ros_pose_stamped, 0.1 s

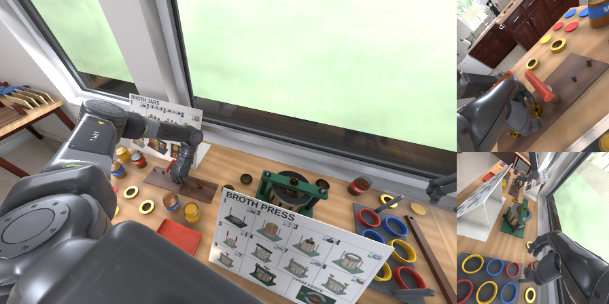R 473 -375 292, 0 0 -100, 21 98 0, 31, tips 15 23 124, 23 69 125, 7 70 125, -10 40 66, -21 39 59. L 333 417 39, 0 0 -100, 100 -8 0, 25, tips 15 -19 124, 15 -73 125, 6 -44 71, -10 -40 63, -21 -39 57. Base. Head 27 48. Camera 63 36 686, 59 31 -75, 46 -89 0
right_pose: {position: {x: 0.4732, y: -0.3746, z: 0.2922}, orientation: {x: -0.107, y: -0.994, z: -0.001, w: 0.001}}
right_gripper: {position: 0.0312}
right_thumb: {thumb_x: 0.0147, thumb_y: 0.0235, thumb_z: 0.1240}
right_index: {index_x: 0.0235, index_y: 0.0694, index_z: 0.1252}
right_middle: {middle_x: 0.0067, middle_y: 0.0700, middle_z: 0.1248}
right_ring: {ring_x: -0.0098, ring_y: 0.0403, ring_z: 0.0658}
right_little: {little_x: -0.0214, little_y: 0.0389, little_z: 0.0595}
left_pose: {position: {x: 0.3326, y: 0.4173, z: 0.0385}, orientation: {x: -0.736, y: -0.677, z: 0.000, w: 0.000}}
left_gripper: {position: 0.0246}
left_thumb: {thumb_x: 0.0154, thumb_y: -0.0186, thumb_z: 0.1241}
left_index: {index_x: 0.0152, index_y: -0.0729, index_z: 0.1252}
left_middle: {middle_x: 0.0064, middle_y: -0.0436, middle_z: 0.0710}
left_ring: {ring_x: -0.0096, ring_y: -0.0400, ring_z: 0.0632}
left_little: {little_x: -0.0210, little_y: -0.0392, little_z: 0.0573}
base: {forward: 0.0000, left: 0.0000, turn_left: 0.000}
head: {pan: 0.474, tilt: 0.839}

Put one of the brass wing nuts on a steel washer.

right_pose: {position: {x: 0.4729, y: -0.3748, z: 0.2925}, orientation: {x: -0.108, y: -0.994, z: -0.002, w: 0.000}}
right_gripper: {position: 0.0307}
right_thumb: {thumb_x: 0.0149, thumb_y: 0.0235, thumb_z: 0.1239}
right_index: {index_x: 0.0234, index_y: 0.0691, index_z: 0.1253}
right_little: {little_x: -0.0209, little_y: 0.0389, little_z: 0.0592}
left_pose: {position: {x: 0.3380, y: 0.4017, z: 0.0746}, orientation: {x: -0.702, y: -0.712, z: 0.001, w: 0.001}}
left_gripper: {position: 0.0100}
left_thumb: {thumb_x: 0.0162, thumb_y: -0.0296, thumb_z: 0.1225}
left_index: {index_x: 0.0161, index_y: -0.0629, index_z: 0.1233}
left_middle: {middle_x: 0.0064, middle_y: -0.0436, middle_z: 0.0686}
left_ring: {ring_x: -0.0096, ring_y: -0.0400, ring_z: 0.0610}
left_little: {little_x: -0.0208, little_y: -0.0392, little_z: 0.0561}
base: {forward: 0.0001, left: 0.0001, turn_left: 0.000}
